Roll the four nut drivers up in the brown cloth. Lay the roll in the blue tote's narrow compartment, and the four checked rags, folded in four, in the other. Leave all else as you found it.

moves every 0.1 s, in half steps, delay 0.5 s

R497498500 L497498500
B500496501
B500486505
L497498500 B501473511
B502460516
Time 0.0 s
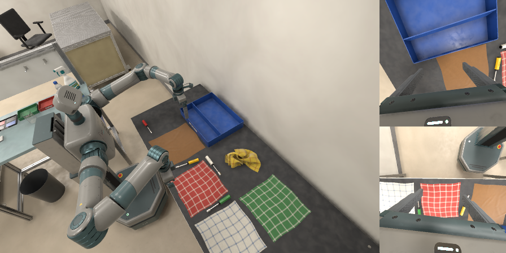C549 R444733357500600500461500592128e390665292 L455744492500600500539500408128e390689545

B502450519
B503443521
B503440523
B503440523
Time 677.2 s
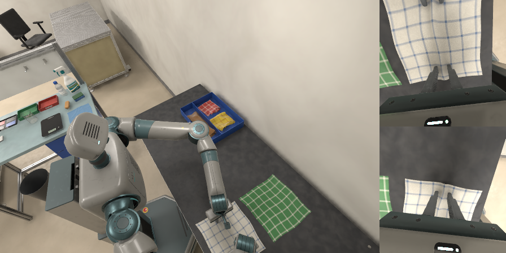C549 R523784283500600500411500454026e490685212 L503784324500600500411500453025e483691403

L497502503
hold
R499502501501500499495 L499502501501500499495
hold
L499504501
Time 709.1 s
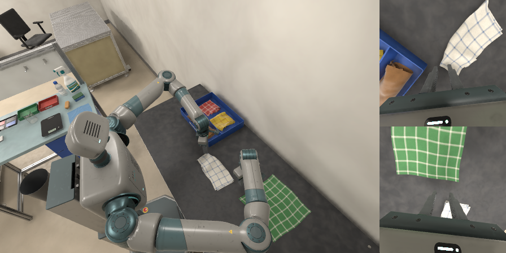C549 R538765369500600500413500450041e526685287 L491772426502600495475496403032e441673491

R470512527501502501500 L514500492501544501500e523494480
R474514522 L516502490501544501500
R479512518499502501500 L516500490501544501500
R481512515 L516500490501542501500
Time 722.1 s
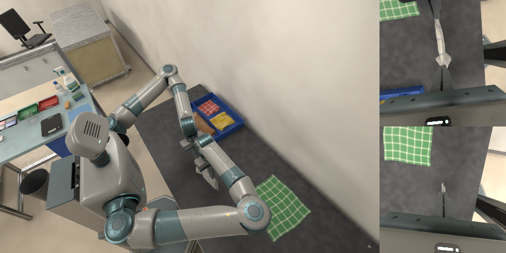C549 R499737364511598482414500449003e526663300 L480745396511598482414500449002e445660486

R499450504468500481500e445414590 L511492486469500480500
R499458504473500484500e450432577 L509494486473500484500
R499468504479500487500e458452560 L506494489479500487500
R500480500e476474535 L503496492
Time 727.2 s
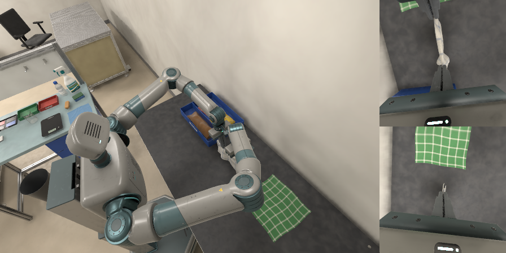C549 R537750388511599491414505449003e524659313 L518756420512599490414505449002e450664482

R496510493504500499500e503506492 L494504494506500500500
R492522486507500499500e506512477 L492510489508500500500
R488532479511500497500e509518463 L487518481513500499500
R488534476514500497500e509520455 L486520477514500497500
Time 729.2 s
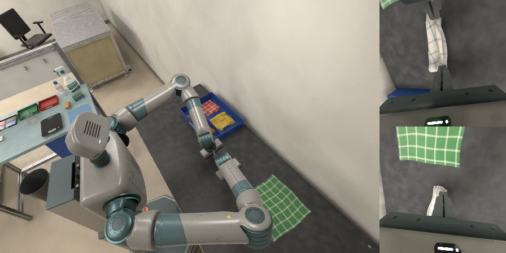C549 R526771373521597514417525451003e527670288 L506770406521597513417525451002e463668468

R482522481504500490500 L482522481504500493500
R485518484504500493500 L485518484504500493500e513520479
R486516486503500494500 L486514486504500493500e513514479
R486514486503500494500 L487514487504500493500
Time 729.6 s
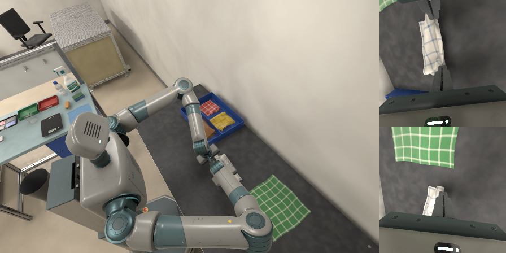C549 R522775369527595516418532452003e527674286 L503775403527595516418532452002e466673465

R489512489503500494500 L487514490
R489508491 L490510493501500496500
hold
R496502499
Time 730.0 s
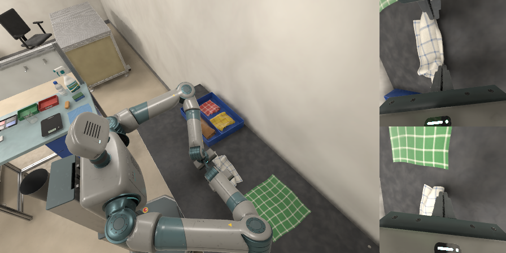C549 R520779366531593519420536453003e526679283 L500779400532593519420537453002e469677461

hold
hold
hold
L497498500500500500510
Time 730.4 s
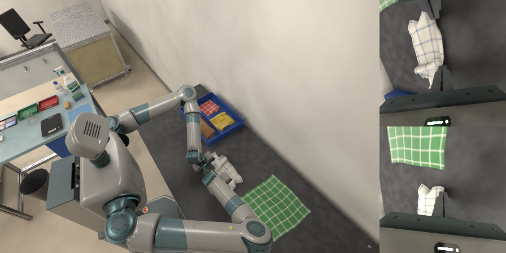C549 R518781365533592520421539453003e526682282 L499781398534592520421539453002e470679459

L496496499500500500516
hold
R499496499501500499500
hold
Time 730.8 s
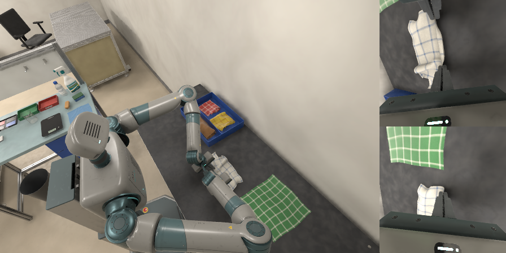C549 R518781365533592520421539453003e526682282 L499781398534592520421539453002e470679459

hold
L496496499
L490492496500500503504
L485486493497500506500
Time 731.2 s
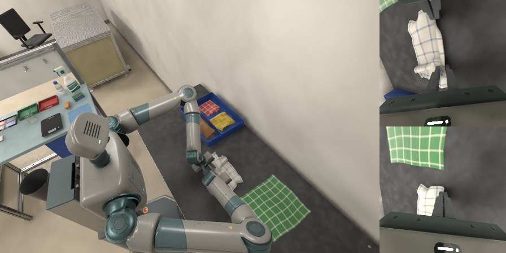C549 R518781365533592520421539453003e526682282 L499781398534592520421539453018e470679459

L480482491496500510503
L479476496493500513500
R499498501 L480470500490500515505
L484464513488500520500
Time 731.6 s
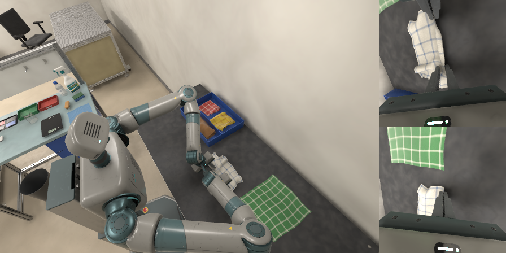C549 R518781365533592520421539453003e526682281 L498781398533592520421539453022e470679459

L487460524487500521506
L492464538487500524500
L494474545486500525504
L499490551486500525500
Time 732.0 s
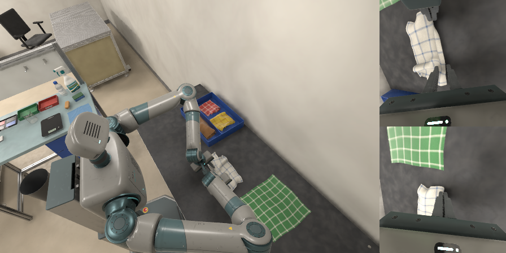C549 R518781365533592520421539453003e526682281 L495777397527595516418532452030e469676461

L502502551484500524500e461498546
L507510544487500518500
L507510533491500514500
L501508518
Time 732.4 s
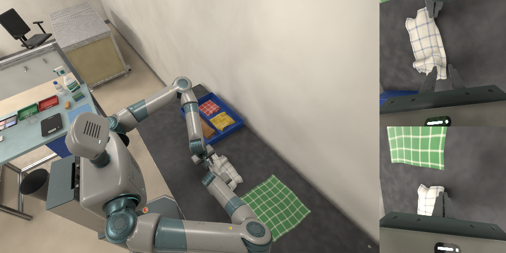C549 R518781365533592520421539453003e526682281 L494771402514599509415517450040e462669470

hold
hold
hold
L499504490500512500505
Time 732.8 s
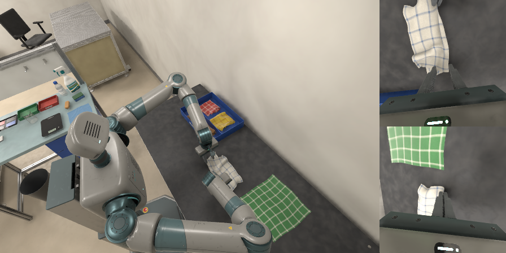C549 R518781365533592520421539453003e526682281 L495773410502600500414502449040e456669477

L499512482500524500508
L499524479500530500500
L497530483500524500500
L499532490500516500500
L497528494
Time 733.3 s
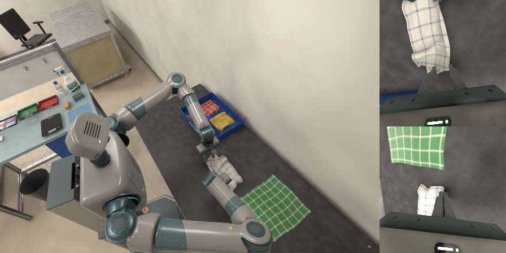C549 R518781365533592520421539453003e526682281 L495773411500600500413500450046e456670477

L497526497
L499524499
L500522500
L499520501
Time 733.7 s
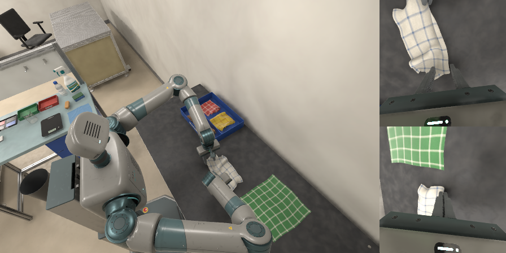C549 R519781365533592520421539453003e526682281 L495777408500600500407500463048e458673475

L497512500
hold
hold
hold
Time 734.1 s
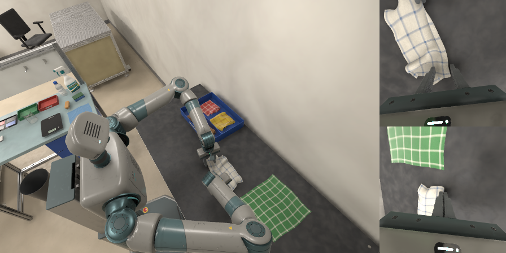C549 R518781365533592520421539453003e526682281 L495782407500600500406500465048e459677474

hold
L499502499
hold
hold
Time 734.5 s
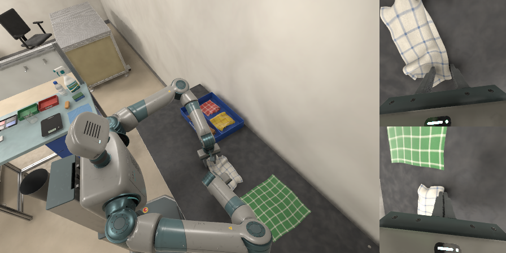C549 R518781365533592520421539453003e526682281 L495784407500600500406500465048e459678474

hold
L497504500
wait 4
L497502500500500500497
L496502499
L494504497500500500494
R497498500 L492504497
L489504497499500501495
L487502496
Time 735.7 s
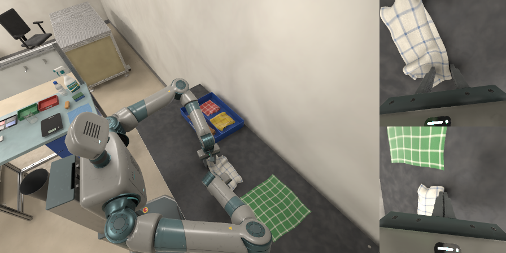C549 R518781365533592520421539453003e526682281 L495784407501600500406501465047e459678474

L487504496500500503495
L487504496
L487504496500500503495
L487504496
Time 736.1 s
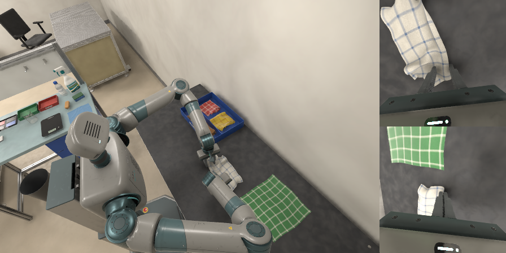C549 R518781365533592520421539453003e526682282 L495784407502600501406502465037e459678474

L486504497499500501495
hold
L487504498499500501495
L489504497
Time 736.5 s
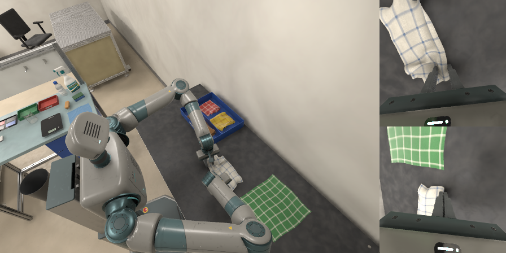C549 R518781365533592520421539453003e526682282 L494784407501600501406501465027e459678474

L487504496500500503495
L487504496
L487504496499500501496
L489504497499500501500
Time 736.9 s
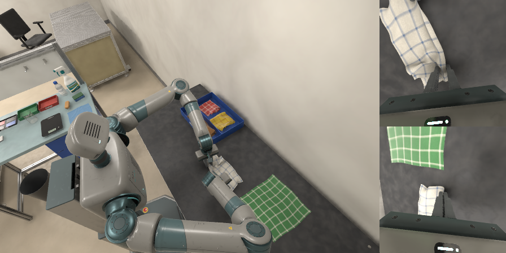C549 R518781365533592520421539453003e526682282 L492784406501600501406501465018e459678474

L487504498499500501497
L486504497
L486504497499500501495
L486504497
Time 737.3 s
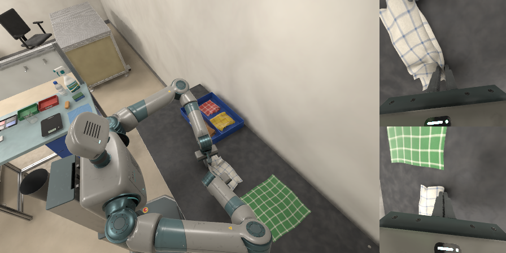C549 R518781365533592520421539453003e526682282 L491784406501600501406501465010e459678474

hold
L489504497
hold
hold
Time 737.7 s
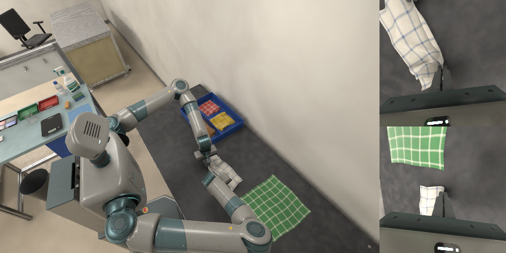C549 R518781365533592520421539453003e526682282 L490784405501600501406501465002e459678474

L493506499
hold
hold
R499498499499500501500 L494504500503500497500
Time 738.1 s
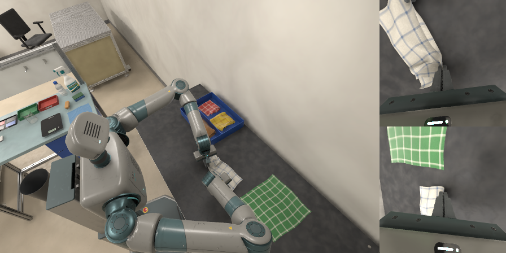C549 R518781365533592520421539453003e526682282 L490784405501600500406501465002e459678474

R499498499497500503500 L496502501507498490500
R500494500494500508500 L500496506513496479500
R501488501493500513500 L504488507514494472500
R506480503490500515500 L507478510514494472500
R506476503490500515500 L510470507512494478500
R510470504490500515500 L510464507507494487500
R511466506491500517500 L513460507501492496500
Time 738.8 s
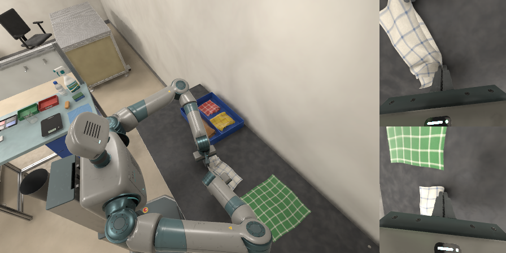C549 R518781365532593519420538453003e526681282 L490784405505600503407505465002e459678474

R515458510491500517500e500454520 L515456510496492504500
R515456510493500515500 L520454512493490510500e489460514
R515454513493500513500 L522452514491492511500e489458511
R517454512493502513500 L525452514491492511500
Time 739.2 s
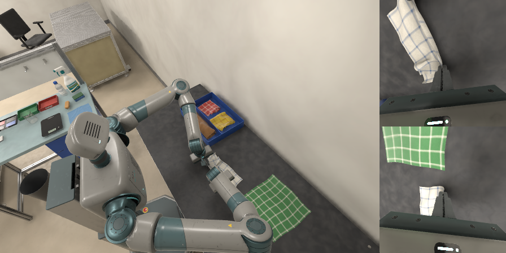C549 R519778365524596514417528451003e527675284 L491781407519598511410522462002e460677473

R518456510493500510500 L527456516491492511500
R520456512493500510500 L528456517491492511500
R521456513494500508500 L528454517491494511500
R522456514494500508500 L527456516493496510500
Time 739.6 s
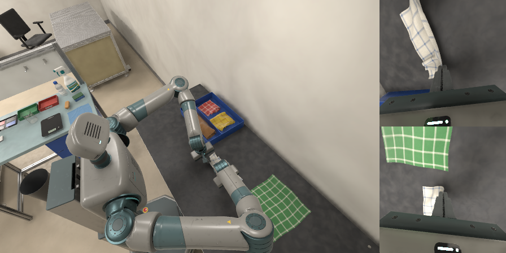C549 R522772367515598509415517450003e526667286 L494774409516598510411519458002e458670475

R524454513496500510500 L527454516494496508500
R524456513496500510500 L530454516496496510500
R525458514494500508500 L531456517497496508500
R530460516496500507500 L532460519496496507500
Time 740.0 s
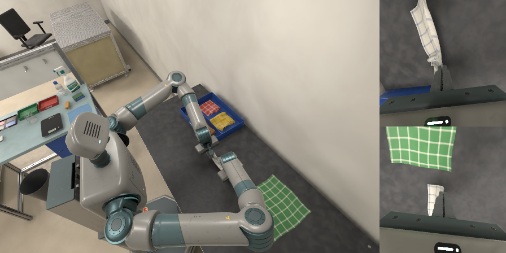C549 R526763369508600505414509449003e526662288 L500765412508600505413509452002e456665477

R532466519 L534468520
R532474519499500501500 L535476522499498501500
R532484519 L532484519e509492489
R530488516 L530488516e509494489
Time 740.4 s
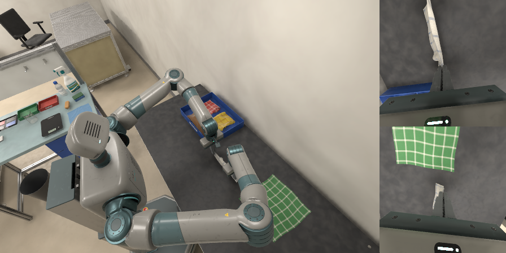C549 R531756372502600502414503449003e526660291 L505758415502600501413503450002e455662478

R525492514 L522492514
R518494510 L518494510500500500500
hold
L503498503
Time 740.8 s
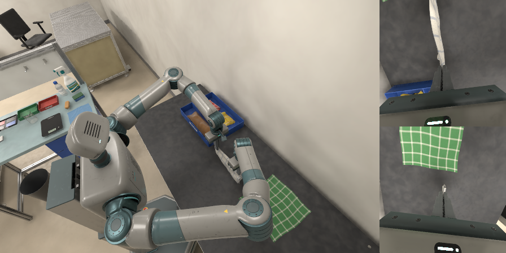C549 R536752375500600500414500449003e526659294 L510753418501600500414500449002e455661478

hold
R499498499
hold
hold
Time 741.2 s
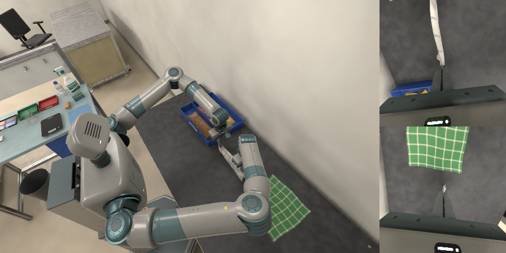C549 R540751377500600500414500449003e526659297 L515752421500600500414500449002e455660477

L499498499
hold
hold
hold
